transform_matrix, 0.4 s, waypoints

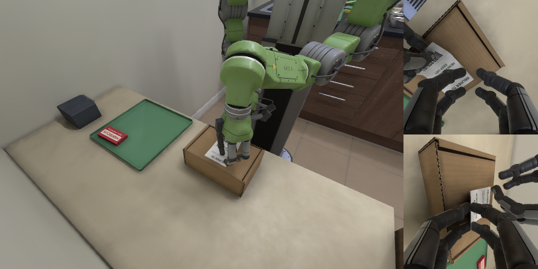R 453 -7 113, 71 0 -71, 71 1 71, 0, tips 19 -5 145, 18 6 145, -18 5 146, -18 -6 146. L 536 34 129, 3 1 -100, 65 76 3, 15, tips 18 16 147, 18 -15 146, -18 -16 147, -18 16 146. Base. Camera 847 158 542, -57 -41 -71, -57 82 -2
right matrix: -0.005 0.707 0.707 0.453 1.000 0.005 0.002 -0.007 -0.002 0.707 -0.707 0.113; gripper: 0.000; thumb: 0.019 -0.005 0.145; index: 0.018 0.006 0.145; middle: -0.018 0.005 0.146; ring: -0.018 -0.006 0.146
left matrix: -0.761 0.648 0.029 0.536 0.649 0.761 0.012 0.034 -0.015 0.028 -1.000 0.129; gripper: 0.015; thumb: 0.018 0.016 0.147; index: 0.018 -0.015 0.146; middle: -0.018 -0.016 0.147; ring: -0.018 0.016 0.146
base: 0.000 0.000 0.000

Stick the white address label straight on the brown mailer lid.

right matrix: -0.006 0.707 0.707 0.453 1.000 0.006 0.003 -0.007 -0.002 0.707 -0.707 0.110; thumb: 0.019 0.009 0.138; index: 0.018 -0.015 0.134; middle: -0.018 -0.017 0.133; ring: -0.018 0.016 0.133
left matrix: -0.761 0.648 0.033 0.534 0.648 0.761 0.006 -0.006 -0.021 0.026 -0.999 0.105; thumb: 0.019 0.016 0.147; index: 0.018 -0.016 0.146; middle: -0.018 -0.016 0.146; ring: -0.018 0.016 0.147
